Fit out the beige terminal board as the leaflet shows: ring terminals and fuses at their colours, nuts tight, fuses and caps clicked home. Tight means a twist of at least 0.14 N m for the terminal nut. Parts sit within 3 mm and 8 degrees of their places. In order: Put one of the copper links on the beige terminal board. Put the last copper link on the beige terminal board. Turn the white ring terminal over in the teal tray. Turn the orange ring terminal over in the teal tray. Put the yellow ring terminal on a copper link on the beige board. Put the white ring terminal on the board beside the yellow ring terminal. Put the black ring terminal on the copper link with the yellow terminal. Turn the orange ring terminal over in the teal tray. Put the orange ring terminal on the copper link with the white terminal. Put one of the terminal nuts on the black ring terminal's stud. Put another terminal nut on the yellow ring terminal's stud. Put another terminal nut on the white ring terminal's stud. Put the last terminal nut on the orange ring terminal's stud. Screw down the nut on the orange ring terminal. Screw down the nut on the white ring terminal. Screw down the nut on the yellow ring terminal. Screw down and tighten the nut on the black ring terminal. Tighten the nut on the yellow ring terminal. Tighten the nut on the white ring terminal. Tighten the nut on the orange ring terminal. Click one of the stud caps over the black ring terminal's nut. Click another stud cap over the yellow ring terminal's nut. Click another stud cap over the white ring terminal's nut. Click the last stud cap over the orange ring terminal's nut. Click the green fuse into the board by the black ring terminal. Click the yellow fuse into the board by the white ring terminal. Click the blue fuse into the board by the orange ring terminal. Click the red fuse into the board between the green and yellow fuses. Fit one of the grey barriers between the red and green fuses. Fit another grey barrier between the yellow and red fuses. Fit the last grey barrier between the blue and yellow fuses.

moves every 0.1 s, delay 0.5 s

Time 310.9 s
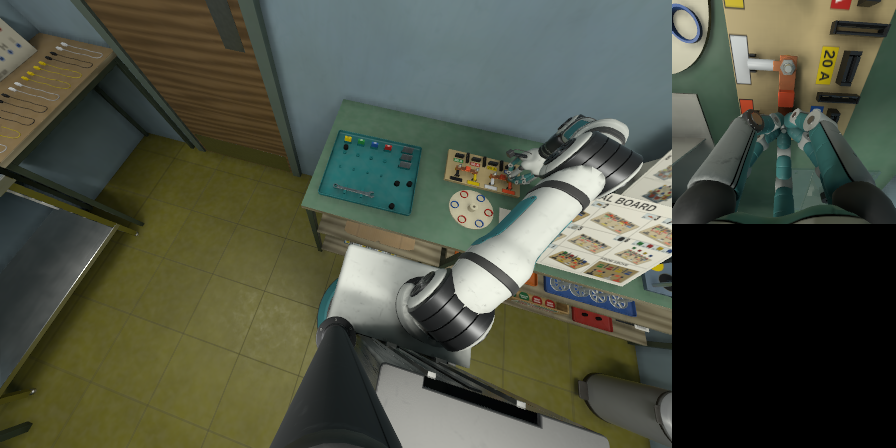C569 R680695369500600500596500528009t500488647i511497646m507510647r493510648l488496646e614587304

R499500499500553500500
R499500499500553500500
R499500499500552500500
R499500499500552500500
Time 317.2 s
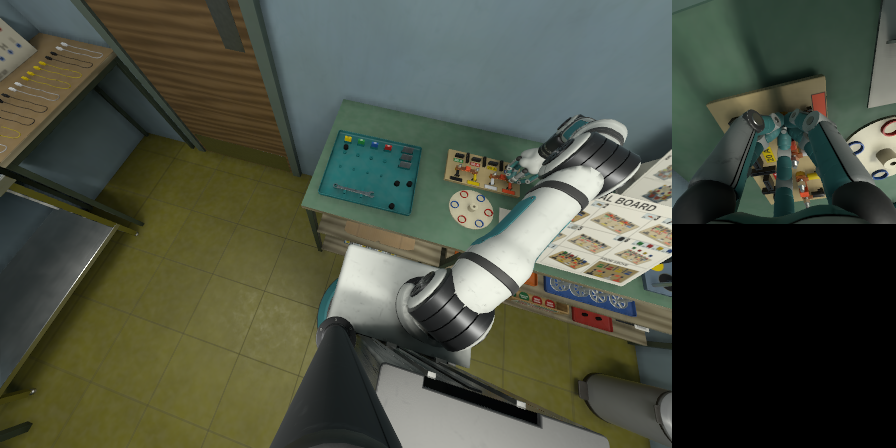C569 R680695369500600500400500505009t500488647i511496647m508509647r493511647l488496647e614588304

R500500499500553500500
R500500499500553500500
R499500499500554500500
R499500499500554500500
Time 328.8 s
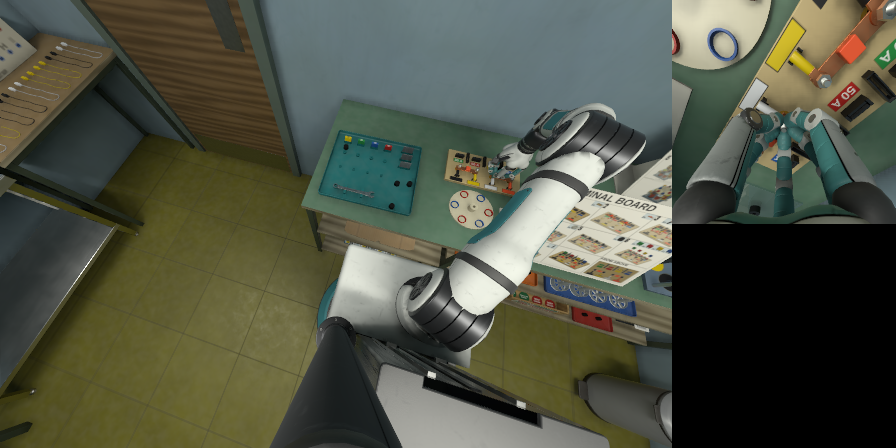C569 R664694374500600500565501576010t500487646i512496646m508510647r493510647l488496646e607579307

R499500498500553500500
R499500499500552500500
R499500499500552500500
R499499499500553500500
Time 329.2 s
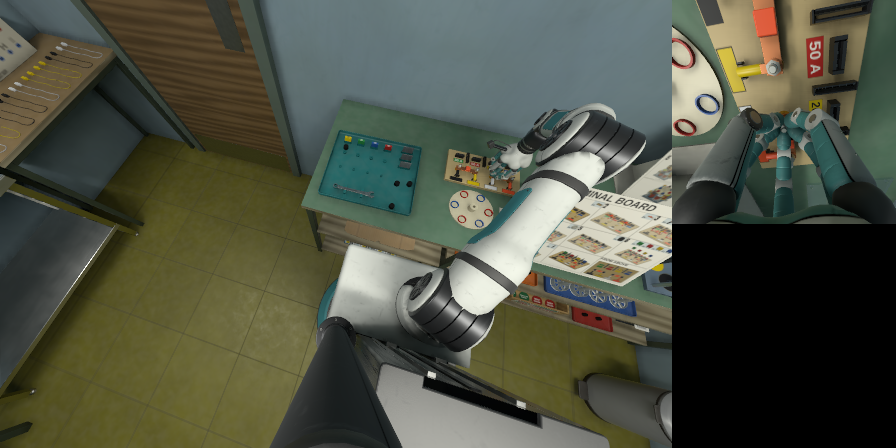C569 R664694374500600500600500508009t500487646i512497646m507510647r493510646l488496646e607579307

R499499499500553500500
R499500499500552499500
R499500499500552499500i497500499r501498499
R499499499500553500500
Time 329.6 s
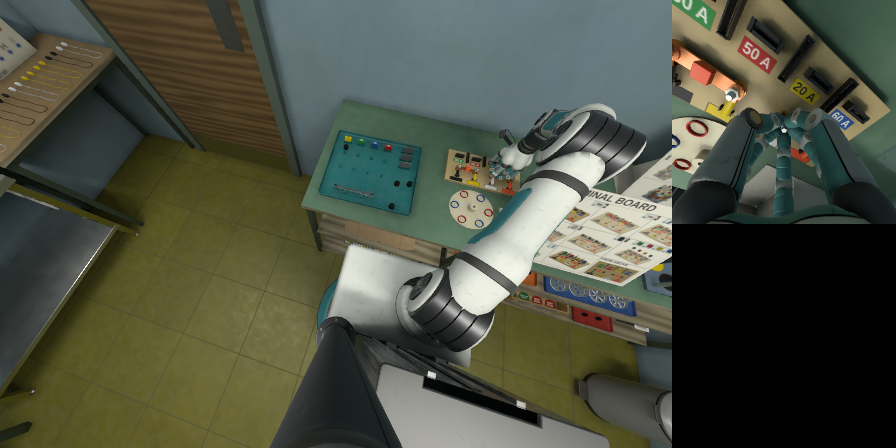C569 R664694374500600500577500436009t500487646i513497646m507510647r493510646l488496646e607579307

R500500499500546500500
R500500499500527500500
hold
hold
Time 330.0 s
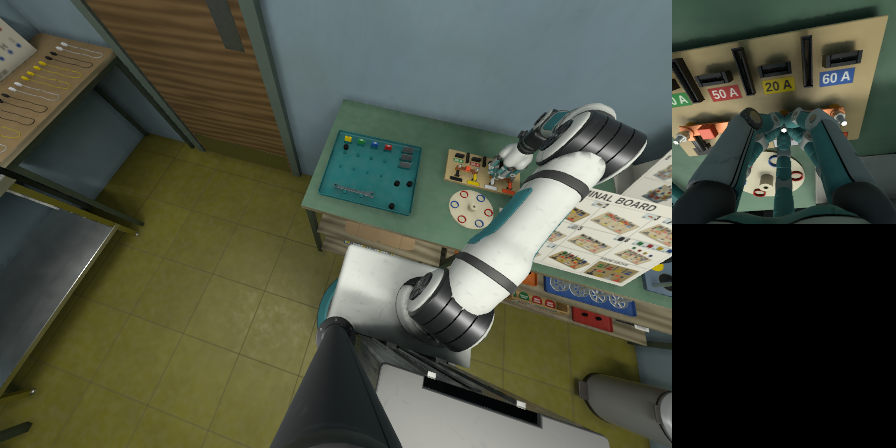C569 R664694374500600500509500400009t500487646i512497646m507510647r493509646l488496646e607579307

R499496499i498502499r502498499
R499493499500496500500t500501500i499501500m499499500r501499500l501500500
R500494499500478500500t500499500i501500500m501500500r500501500l499500500
R500497499500458500500t500497500i502499500m502503500r498502500l498500500
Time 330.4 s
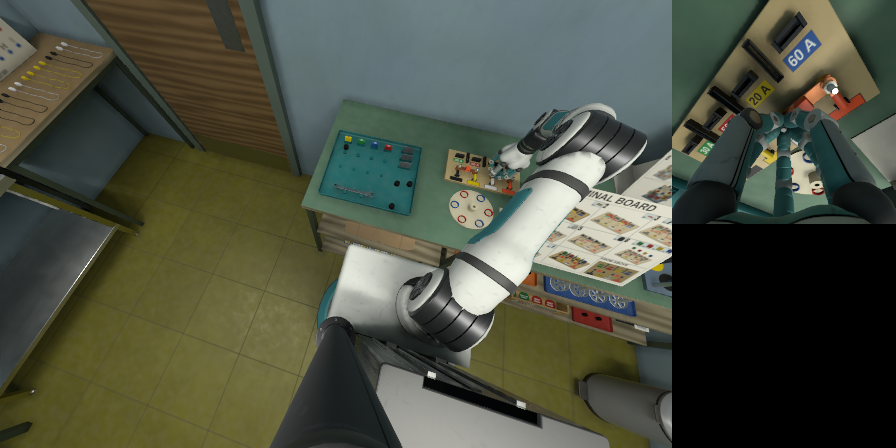C569 R664694374500600500457500410009t500487646i512496646m507509647r493509646l488496646e607579307

R500499500501449500500t500495500i505498500m504505500r497505500l495499500
R499499500501448500500m503505500
R500499499500448500500
R500499499500447500500i502500501
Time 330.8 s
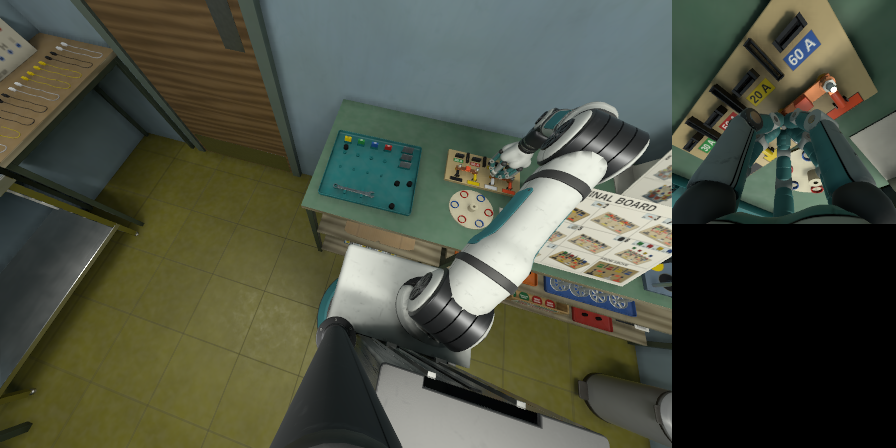C569 R664693374500600500462500408008t500487646i512496646m507509647r493509646l488496646e607578307

R500499499500447500500
R499498499500447500500
R499498499500448500500
R499499499500448500500
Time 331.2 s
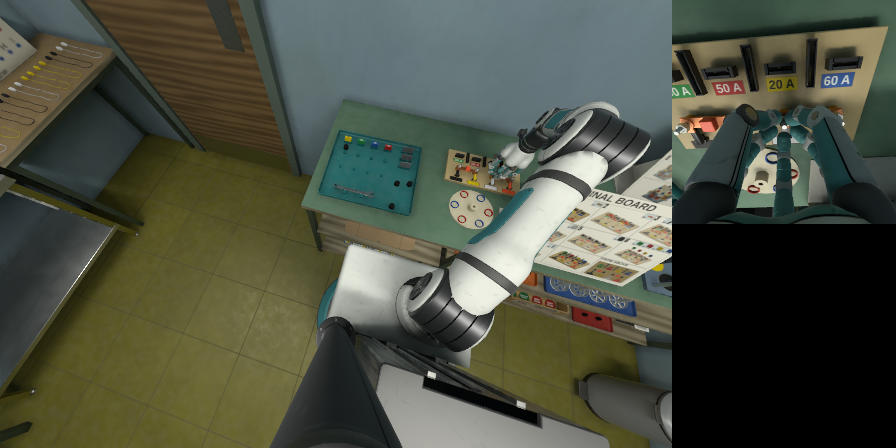C569 R664693374500600500535500406018t500482647i516495646m510513646r490513646l484495646e607578307

R500499499500447500500
R500499500500447500500
R500499500500448500500
R499499499500448500500
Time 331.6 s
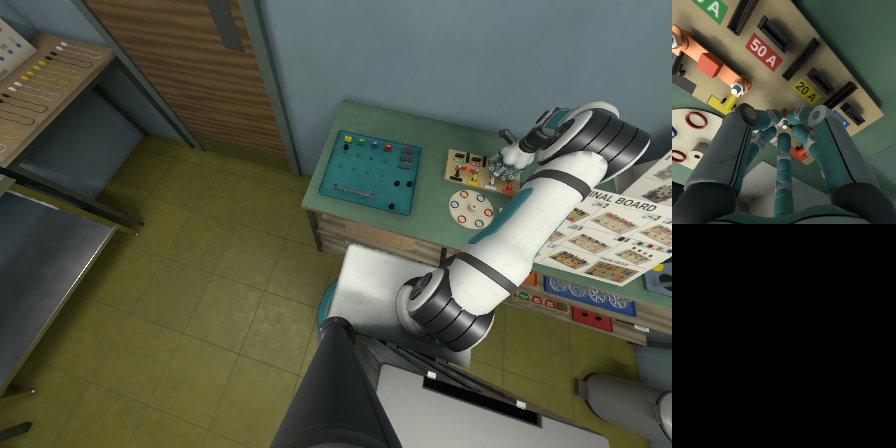C569 R664693374500600500591500459020t500482647i517495647m510515647r490514646l483495647e607578307

R499499499500448500500
R500499499500447500500
R500499499500447500500
R499499499500448500500
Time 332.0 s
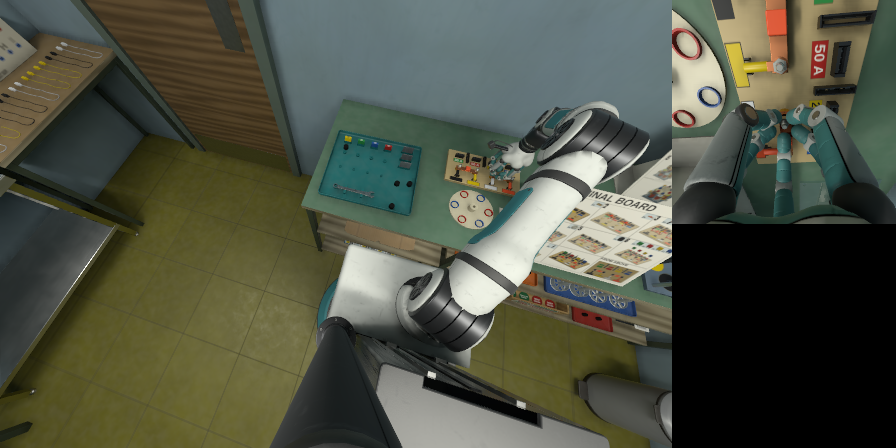C569 R664693374500600500594500535020t500482647i517495647m510515647r490514646l483495647e607578307

R499499499500448500500
R499499499500447500500
R500499499500447500500
R500499499500448500500
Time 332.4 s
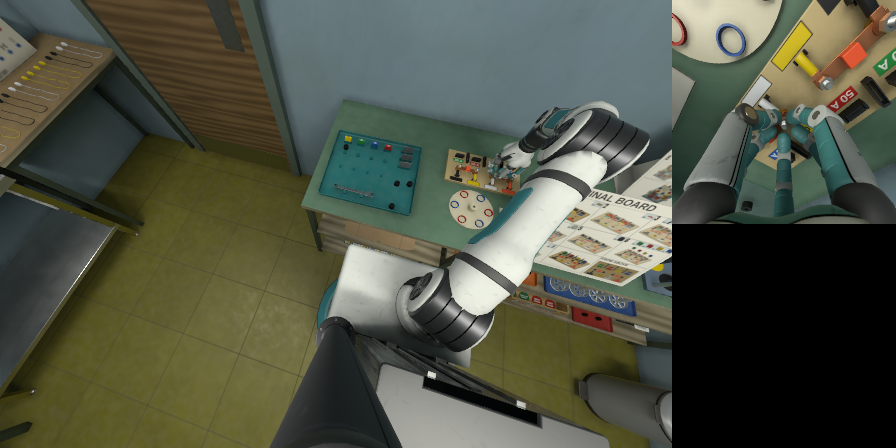C569 R664693374500600500542500591020t500482647i517495647m510515647r490514646l483495647e606578307

R499499499500448500500
R499499499500448500500
R499499500500447500500
R500499500500447500500
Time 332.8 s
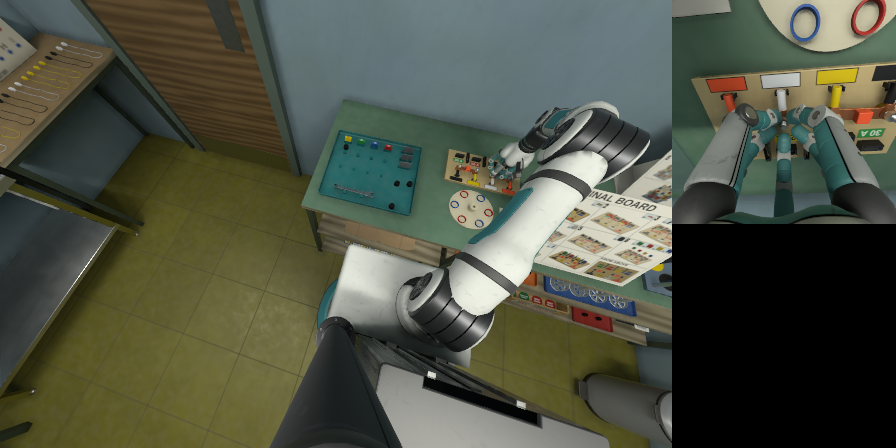C569 R664693374500600500465500594020t500482647i517495647m510515647r490514646l483495647e606578307

R500499499500448500500
R500499499500448500500
R499499499500448500500
R499501499500461500500
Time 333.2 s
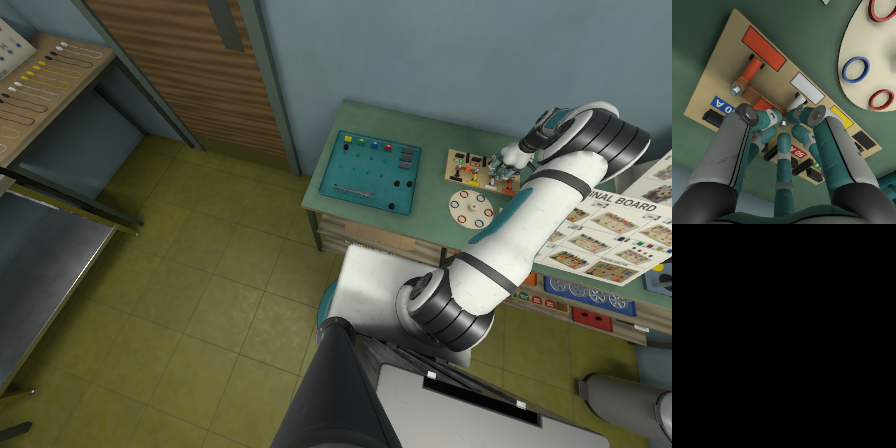C569 R664693374500600500409500543020t500482647i517495647m510515647r490514646l483495647e606578307

R499504499501482500500
R500505499
R500502499500500500500
hold
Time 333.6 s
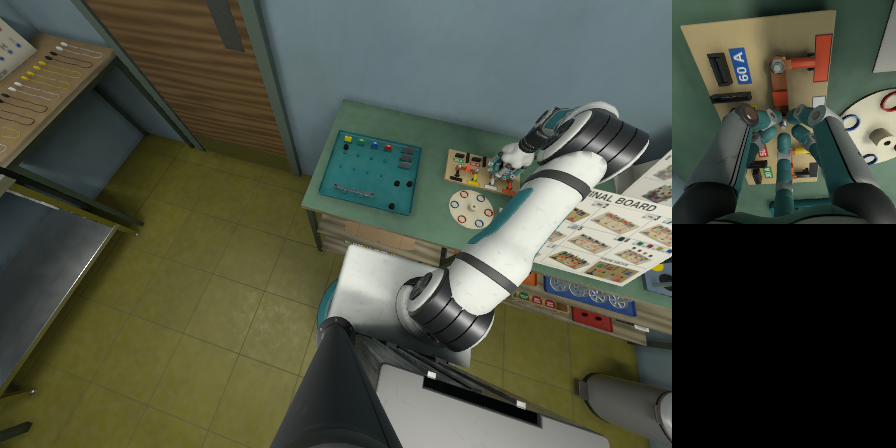C569 R664693374500600500406500466020t500482647i517495647m510515647r490514646l483495647e607578307

hold
Ri499500500
Rt500504500i496501500m498497500r502497500l504501500
Rt500505500i495501500m497496500r503496500l505501500
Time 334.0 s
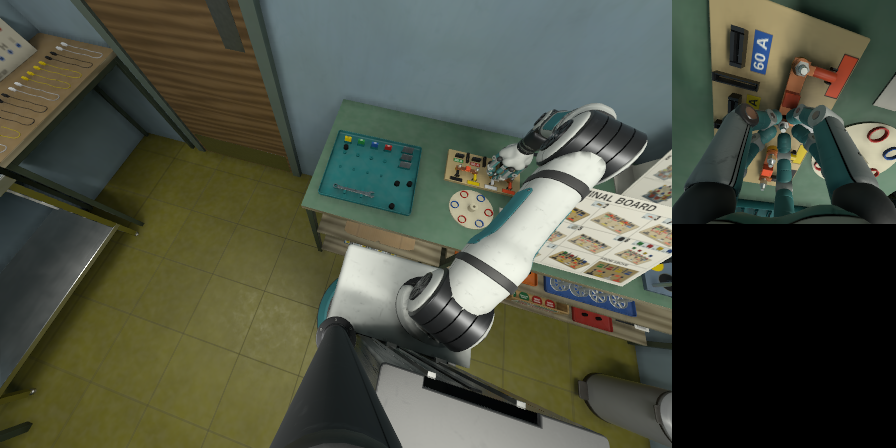C569 R664695374500600500418500443020t500482647i517495647m510515647r490514646l483495647e607579307

Rt500505500i495501500m497496500l505502500
Rt500505500i495502500m497495500r503496500l505502500
Rt500500499i499500500m497495500r503496500l501501500
Rt500502499i497501498m498498498r501498498l503501498
Rt500503498i495501497m498497497r502497497l504501497
hold
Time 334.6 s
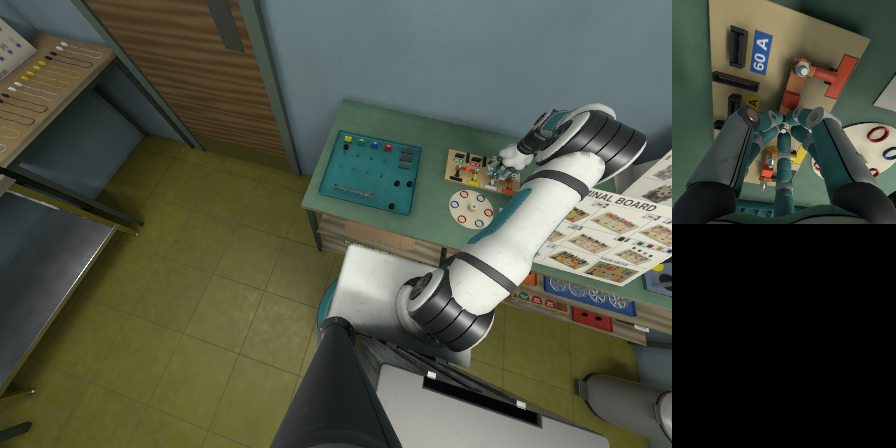C569 R664695374500600500418500443015t500485647i514495647m509513647r491513647l485495647e607579307

R499500499500513500500
R499500499500534500500t500502499
R499500499500548500500
R499500499500552500500
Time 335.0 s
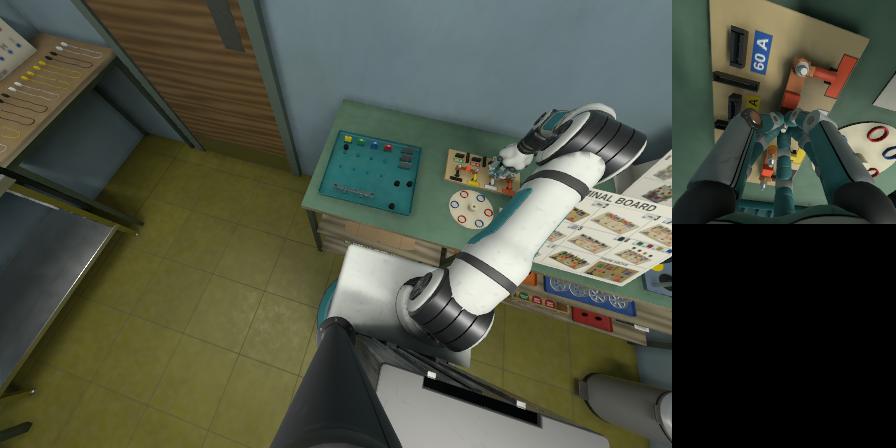C569 R664694374500600500417500444010t500486647i513496647m507510647r492510647l487496647e607579307

R500499499500553500500
R500499499500553500500
R500500499500553500500
R499500499500553500500
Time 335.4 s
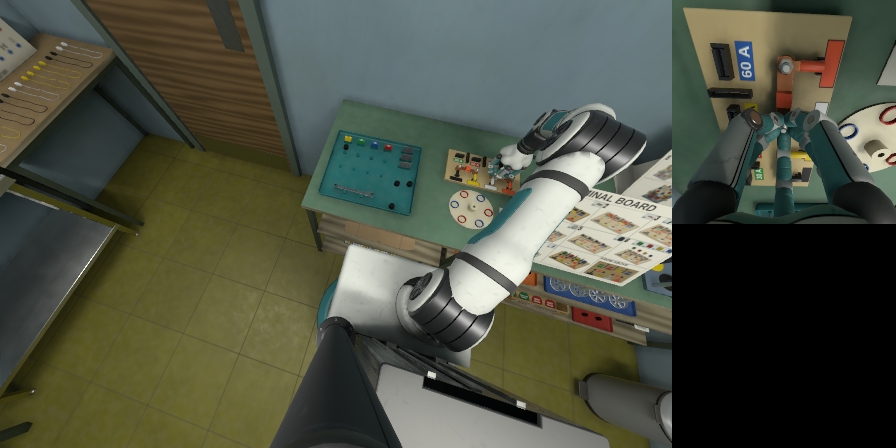C569 R664695374500600500404500473010t500487647i512496647m508510647r493510646l488496647e607579307

R499499499500552500500
R500499499500552500500
R500500499500553500500
R500500499500553500500
